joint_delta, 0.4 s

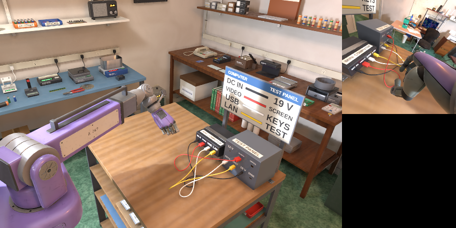R joints -24 88 75 -43 -89 121, 639 106 157, 33 -3 -94, 0 -100 3, 7, tips 17 29 104, 18 67 105, 6 36 87, -9 32 78, -18 32 70. Torso joints 702. Base. Camera 53 -673 825, 51 70 -50, 81 -58 2

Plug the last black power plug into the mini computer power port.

R501502490512508505501t500500500i500500500m500500500r500500499l501500500 B500500500
